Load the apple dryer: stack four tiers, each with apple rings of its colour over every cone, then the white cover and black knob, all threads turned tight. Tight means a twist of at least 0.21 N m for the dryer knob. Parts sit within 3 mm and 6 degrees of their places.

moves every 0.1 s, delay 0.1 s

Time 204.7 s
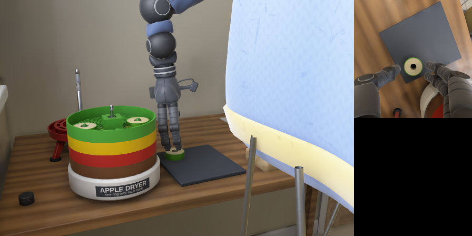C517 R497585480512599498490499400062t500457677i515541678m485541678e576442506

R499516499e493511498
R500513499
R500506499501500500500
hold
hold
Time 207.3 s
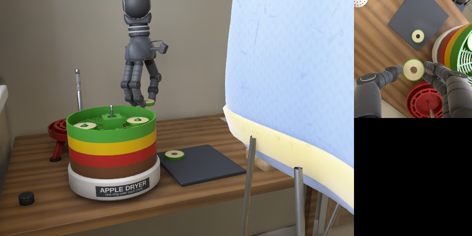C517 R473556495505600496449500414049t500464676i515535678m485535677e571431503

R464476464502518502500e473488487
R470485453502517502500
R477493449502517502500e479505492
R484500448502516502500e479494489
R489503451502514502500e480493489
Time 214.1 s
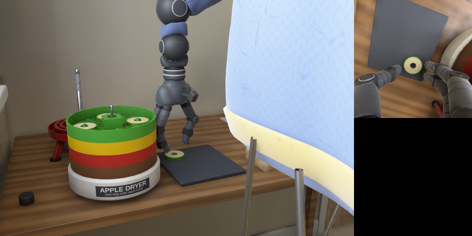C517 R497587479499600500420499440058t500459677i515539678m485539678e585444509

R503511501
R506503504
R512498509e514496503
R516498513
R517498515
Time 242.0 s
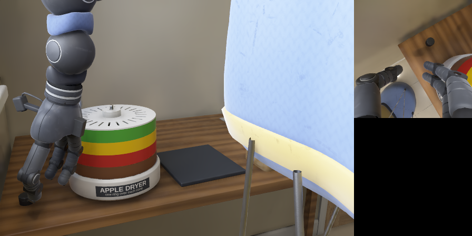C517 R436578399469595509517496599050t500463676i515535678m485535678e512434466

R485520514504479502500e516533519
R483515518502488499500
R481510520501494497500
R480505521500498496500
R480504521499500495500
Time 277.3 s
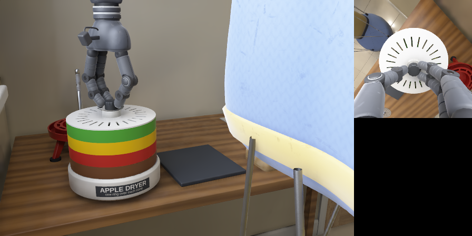C517 R461547446499600500415499553023t500476677i515521678m485522678e551426494

Rt500497500i500504500m500504500
Rt500495500i500507500m500506500
Ri500505500m500504500
hold
hold
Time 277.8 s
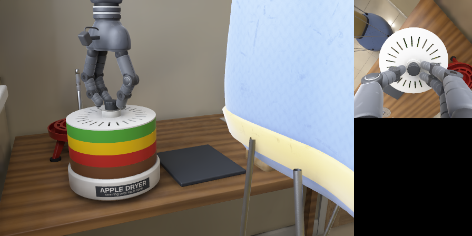C517 R461547446499600500415499553035t500470677i515528678m485528678e551425494

hold
Re500495499
hold
R500498498501489500500e498488496
R500499498500470500500
R499499499500456500500e498485495
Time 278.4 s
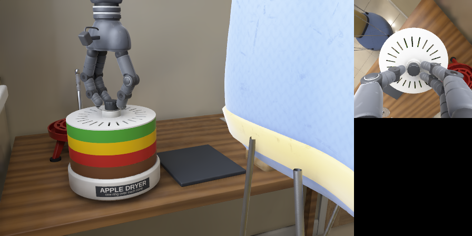C517 R461547446499600500412499548035t500470677i515528678m485528678e551422493

R500500501500452500500
R500499500500451500500e498483494
R500499500500452499500
R499498499500455500500
R499498499500456500500e500494498
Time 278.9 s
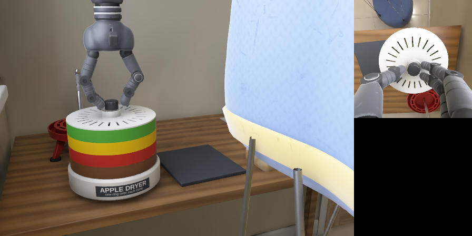C517 R461547446499600500406499466035t500470677i515528678m485528678e549413490

R499499500500453500500
R499500500500450500500
R498499499501449500500e493484490
R498498498501449500500
R499498498500449499500e492482488
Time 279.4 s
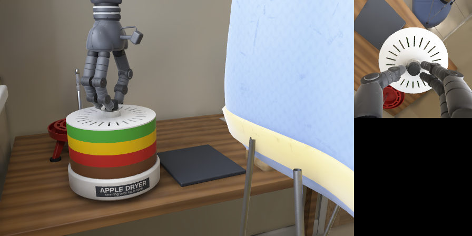C517 R460547447499600499465499406035t500470677i515528678m485528678e548407487

R499499499500449499500
R498499499500448500500e492482486
R498499498500448500500
R499499498500449500500e491482485
R499499498500448500500
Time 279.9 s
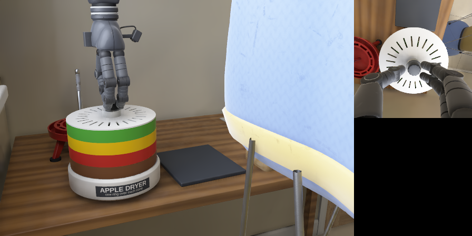C517 R460547446500600499555499416035t500470677i515528678m485528678e543397479

R499499498500447500500e490482483
R500499498500446500500
R499498497500446500500e490481480
R500498497500447500500
R500498498500447500500
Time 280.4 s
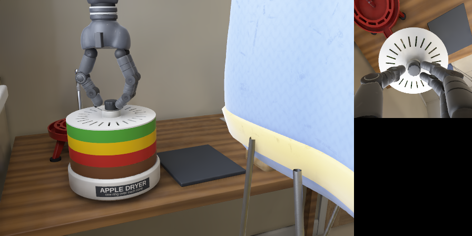C517 R459547446500600500600500498035t500470677i515528678m485528678e538386470

R500499498500446500500e489484479
R500499498500446500500
R501499498500447500500
R501499498500447500500e489486477
R501499498500446500500
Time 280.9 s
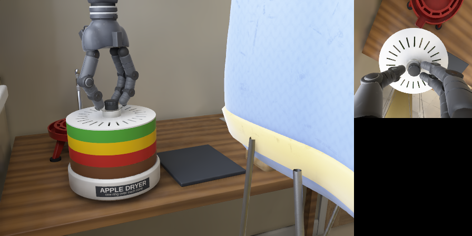C517 R460547445500600501558499581035t500470677i515528678m485528678e533377458

R501499498500446500500
R501499499500447500500e489490477
R501499500500460500500
R500498499500481500500
hold
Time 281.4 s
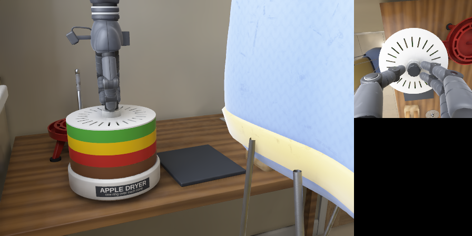C517 R460547445499600501471499596035t500470677i515528678m485528678e528370445

R500499499500500500500
Rt500502500i500499500m500499500
Rt500506500i500495500m500495500
hold
Rt500506500i500495500m500495500
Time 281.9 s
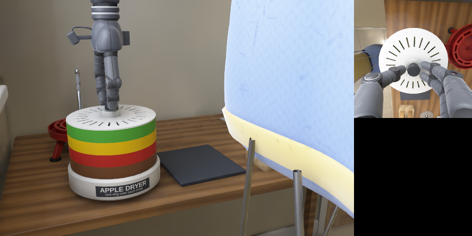C517 R460547445499600501467499594032t500472677i515527678m485527678e527369445

Rt500506500i500495500m500495500
Rt500501500i500495500m500499500
Rt500500499i500495500
Rt500506498i500497499m500497499
Rt500512496i500494498m500492498
Rt500514495i500493497m500491497
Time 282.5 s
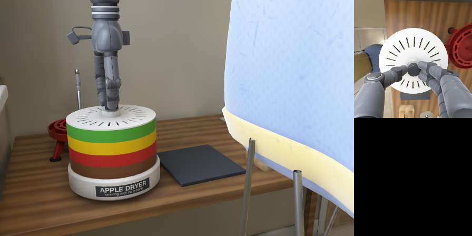C517 R460547445499600501467499594022t500477677i515520678m485523678e527369445

Rt500513496
R500499499500514500500t500512496
R499499499500535500500
R499499499500549500500t500512496i500492497m500490497
R499499500500553500500t500513495i500490496e509515525
R499499499500554500500t500515494i500489496m500487496
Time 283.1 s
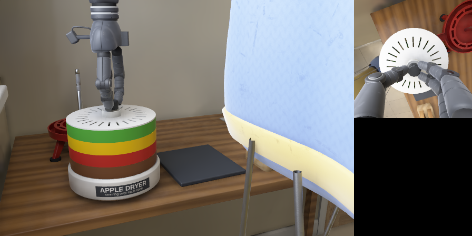C517 R460547445500600501509499600021t500478677i515521678m485523678e530373452

R499499499501554500500
R499499499501554500500e509519524
R500499499500554500500
R500499499500554500500e509520523
R500499499500554500500
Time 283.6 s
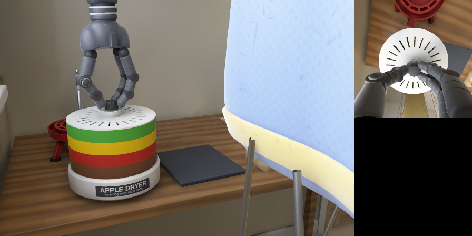C517 R459547446500600500588499548020t500478677i515520678m485523678e535381464

R499499498500553500500e509520521
R500499498500553501500
R500499498501554500500
R500499498500554500500e508522518
R499499498500552500500
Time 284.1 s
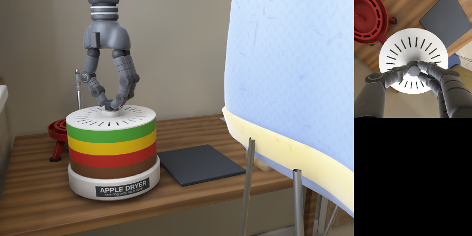C517 R460547447500600500589500454020t500478677i515520678m485522678e541392475

R499499498500551500500
R499499498500552500500e507521516
R499499498500552501500
R499499497501551500500
R499499497501551500500e506521512
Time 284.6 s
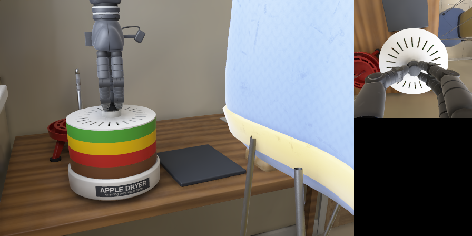C517 R460547447500600499515499401020t500479676i515521678m485522678e546402484

R499499497500551500500
R499498498500552501500e507519511
R499499498500552500500
R498499498501551500500
R498499498501551500500e502519507
